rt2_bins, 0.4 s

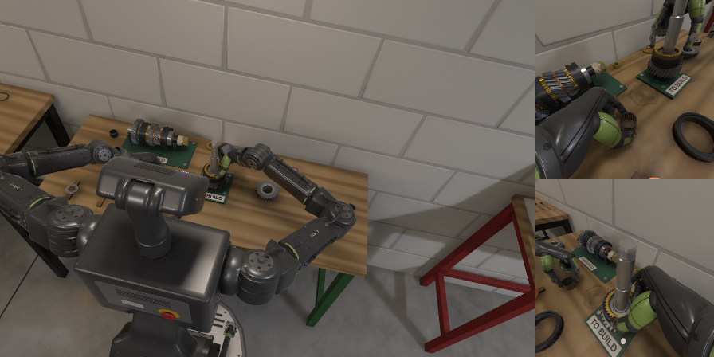R 476 9 888, -22 47 -85, 90 44 1, 45, tips 15 6 124, 15 88 126, 6 44 74, -10 40 66, -22 39 60. L 424 205 806, -19 -48 -86, -93 37 -1, 19, tips 15 -23 124, 15 -68 125, 6 -44 65, -10 -42 57, -22 -41 52. Base. Camera -280 -214 1895, 60 3 -80, 20 -97 12

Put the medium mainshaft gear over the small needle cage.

0 143 85 150 128 128 128 86 128 116 128 128 139 127 128 128 128 128 128 128 128 128 128 132 117 183 128 128 128 246 128 128 128 128 128 128 128 128 128 128 128 128 128 128 128 128 128 128
